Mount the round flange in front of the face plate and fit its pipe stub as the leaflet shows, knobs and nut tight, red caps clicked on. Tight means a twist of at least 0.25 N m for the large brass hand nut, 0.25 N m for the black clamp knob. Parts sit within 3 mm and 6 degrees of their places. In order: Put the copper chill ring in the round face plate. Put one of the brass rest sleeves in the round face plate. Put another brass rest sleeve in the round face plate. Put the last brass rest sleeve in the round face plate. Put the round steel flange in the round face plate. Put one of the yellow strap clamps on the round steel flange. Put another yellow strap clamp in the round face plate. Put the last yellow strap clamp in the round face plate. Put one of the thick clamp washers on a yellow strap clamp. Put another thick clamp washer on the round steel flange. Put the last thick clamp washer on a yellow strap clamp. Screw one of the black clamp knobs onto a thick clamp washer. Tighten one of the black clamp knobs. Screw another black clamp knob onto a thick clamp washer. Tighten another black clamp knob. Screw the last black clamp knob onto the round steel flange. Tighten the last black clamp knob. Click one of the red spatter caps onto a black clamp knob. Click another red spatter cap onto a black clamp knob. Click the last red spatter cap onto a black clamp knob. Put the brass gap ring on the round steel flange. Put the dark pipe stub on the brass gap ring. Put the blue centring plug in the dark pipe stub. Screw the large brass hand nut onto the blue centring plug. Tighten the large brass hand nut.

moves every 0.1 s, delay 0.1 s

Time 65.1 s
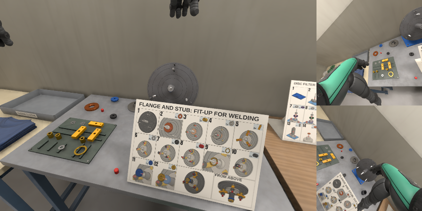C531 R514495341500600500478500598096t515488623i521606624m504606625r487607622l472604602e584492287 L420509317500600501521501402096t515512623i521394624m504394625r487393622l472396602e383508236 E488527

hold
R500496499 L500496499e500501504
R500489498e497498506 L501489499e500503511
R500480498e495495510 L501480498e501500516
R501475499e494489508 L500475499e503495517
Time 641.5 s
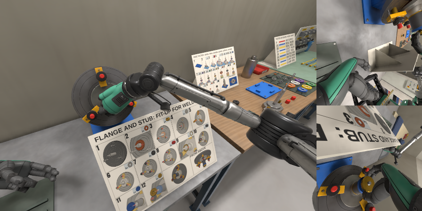C538 R460574349453543577448558437048t513516624i524579625m506580625r491543556l478541551e568556307 L419594292594494468477417449075t515498624i523408626m506409625r490460566l478461560e376558212 E490536

R498498499526477455500t501495500i500503500m500504500r500498506l500498505
R499498499526476455500t501498500m500501500r500499504l501499504
R499499499526476455500
R499499499526477456500t501500500r500500502l500500502
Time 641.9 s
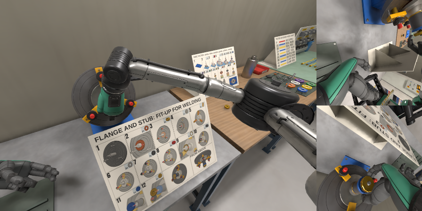C538 R460573349453543577509589456059t514510624i524584625m506584625r490540561l478539555e557544311 L419594292594494468477417449075t515498624i523408626m506409625r490460566l478461560e376558212 E490536

R499499499526477456500
R499500499526477455500r500500502l500500502
R499500498526477455500r500500502
R498500498526476456500r500500502l501500502e474473492
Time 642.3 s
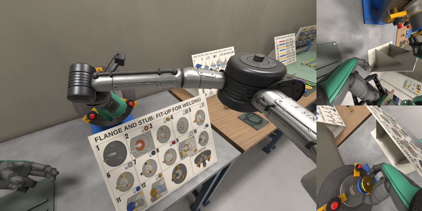C538 R460573349454544577571571502059t515510624i524584625m506584625r490540563l478539557e544531310 L419594292594494468477417449075t515498624i523408626m506409625r490460566l478461560e376558212 E490536

R499501498525477459500r500500502
R500501499516486473500
hold
hold
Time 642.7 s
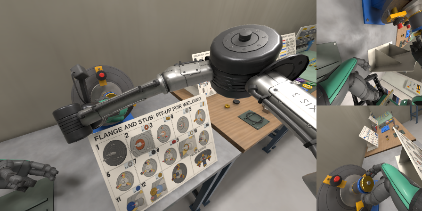C538 R459572348455544578589516543059t515510624i524584625m506584625r490540566l479539559e535521307 L419594292594494468477417449075t515498624i523408626m506409625r490460566l478461560e376557212 E490536

hold
Rt500506500i500494500m500494500
R500500500499501502500t500511500i500489500m500489500
R500500500496504507500t500501500i500499500m500498500
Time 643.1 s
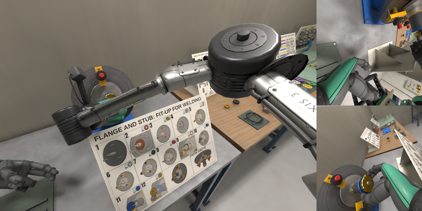C538 R459572348455544578589517542048t515515624i524578625m506579626r490540566l479539559e535521307 L419594292594494468477417449075t515498624i523408626m506409625r490460566l478461560e376557212 E490536

R500500500492507514500t500506500i499498500m500498499r500500499l500500499
R500499500485513526500t501514498i499494499m500494498r500500497l500500497
R500499500478519536500t502524495i499488498m500489497
R501499501475523541500m500489497r500500497l501500497
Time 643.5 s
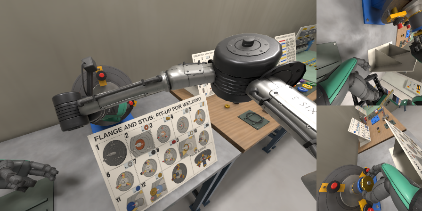C538 R459572348455544578583553518043t515520624i524577625m506578625r491540563l479539557e540527309 L419594292594494468477417449075t515498624i523408626m506409625r490460566l478461560e376557212 E490536

R501500500475523542500t502524494i498485497m499485496r500500497
R502500500475523542500l500500498
R501500500475522542500r499500497l500500498
R501500500475522542500l500500498e533528500
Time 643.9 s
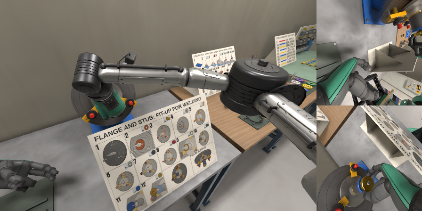C538 R460572348455544577535589470042t515520624i524576625m506577625r490540560l479539554e551538311 L419594292594494468477417449075t515498624i523408626m506409625r490460566l478461560e376557212 E490536

R501501500475522543500r500501497l500501498
R501501500475523542500
R501501500475523542500
R501501500476522542500t503525493i499487498m500487497r500501499l500501499
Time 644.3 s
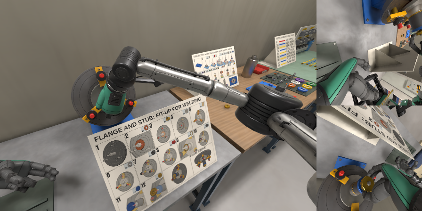C538 R460573349454544577466572439042t514520624i524576625m506577625r490541558l479540552e565553309 L419594292594494468477417449075t515498624i523408626m506409625r490460566l478461560e376558212 E490536

R501501500478521540500
R501500500486513525500
R500500500495505510500r499501499l500501499
hold
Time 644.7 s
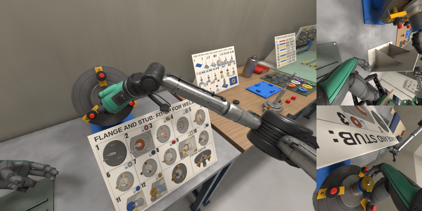C538 R460573349454544577432538438042t514520624i524576625m506577625r490542557l478542551e572564303 L419594292594494468477417449075t515498624i523408626m506409625r490460566l478461560e376558212 E490536

R500500499
Rt503518496i498490498m500489497
R500500500500499499500t501506499i499496499m500496499
R500500500501498497500t500499500i500501500m500501500
R501500500504496493500t500499500i501501500m500502500
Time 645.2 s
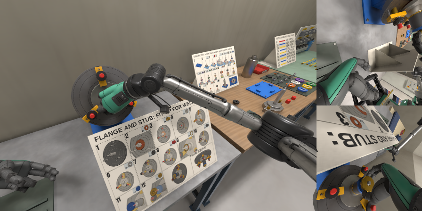C538 R460573349454543577432539437043t515519624i524577625m506577625r490542556l478542551e572563304 L419594292594494468477417449075t515498624i523408626m506409625r490460566l478461560e376558212 E490536

R500500500508493487500t500499500i500502500m500502500
R499499500515487475500t500498500i500502500m500502500
R499499500521481464500t500493500i500505500m500505500r500499502l500499501
R499498499524477458500t500491500i500506500m500506500l501498503
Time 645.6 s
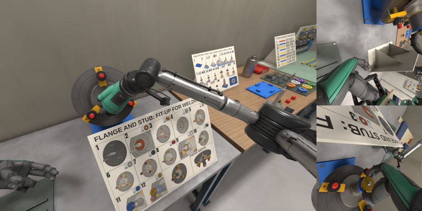C538 R460573349454543577456564438049t515516624i524580625m506580625r490542556l478542551e566554308 L419594292594494468477417449075t515498624i523408626m506409625r490460566l478461560e376558212 E490536

R499498499525477457500t500494500i500503500m500503500r500499506l501498506
R499498499525477458500t500498500r500499504l500499504
R499499499525478458500m500499500
R499499499525478457500i499500500r500500502l500500502
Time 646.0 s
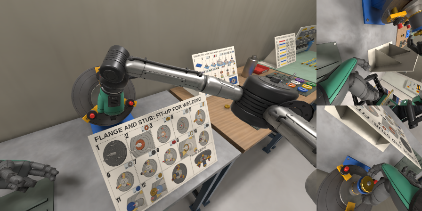C538 R460573349453543577523590463060t515509624i524584625m506585625r490541562l478540556e553539311 L419594292594494468477417449075t515498624i523408626m506409625r490460566l478461560e376558212 E490536

R499500499525478457500
R499500499525478458500r500500502
R499500499525477458500r500500502l501500501
R499500498525477458500r500500502l501500501e476474492
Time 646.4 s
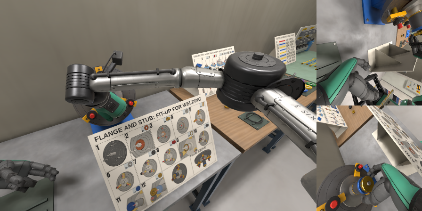C538 R460573349454544577577563510059t515509624i523584625m506584625r490540564l478540558e541528309 L419594292594494468477417449075t515498624i523408626m506409625r490460566l478461560e376558212 E490536

R499500498523479460500r500500502
R499500499515487475500l500499501
hold
R500500500501500499500
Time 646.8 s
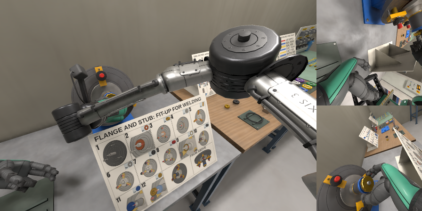C538 R459572348455544578589517543059t515509624i523584625m506584625r490540566l479539559e535521307 L419594292594494468477417449075t515498624i523408626m506409625r490460566l478461560e376558212 E490536

hold
R501501500t500503500i500497500m500497500
R500500500499500501500t500509500i500492500m500492500
R500500500498501502500t500512500i500488500m500488500
